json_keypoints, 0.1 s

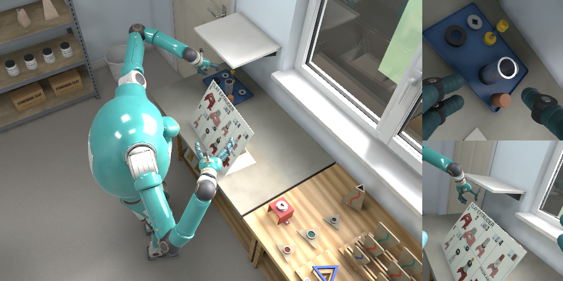R 306 -238 445, 37 92 -7, 89 -34 29, 126, tips 0 -75 146, 12 74 147, -12 74 147. L 460 436 232, 56 28 -78, 80 -44 41, 57, tips 0 37 146, 12 -36 146, -12 -36 146. Base. Camera 53 -1176 1665, 16 61 -78, 97 -24 1
{"right": {"points": [261.0, -348.6, 454.1, 240.5, -213.0, 423.8, 371.1, -262.3, 466.8], "thumb": [0.0, -74.9, 145.6], "index": [11.5, 73.6, 146.7], "middle": [-11.5, 73.6, 146.7]}, "left": {"points": [393.6, 401.6, 325.7, 491.0, 418.9, 247.6, 429.6, 452.6, 216.3], "thumb": [0.0, 37.5, 145.7], "index": [11.5, -36.2, 146.4], "middle": [-11.5, -36.5, 146.4]}, "base": [0.0, 0.0, 0.000]}

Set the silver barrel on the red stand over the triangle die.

{"right": {"points": [261.1, -348.8, 454.1, 240.5, -213.2, 423.9, 371.1, -262.4, 466.9]}, "left": {"points": [414.6, 409.9, 286.8, 513.9, 419.7, 209.8, 457.2, 462.4, 180.5], "thumb": [0.0, 37.7, 145.8], "index": [11.5, -36.6, 146.4], "middle": [-11.5, -36.3, 146.4]}}
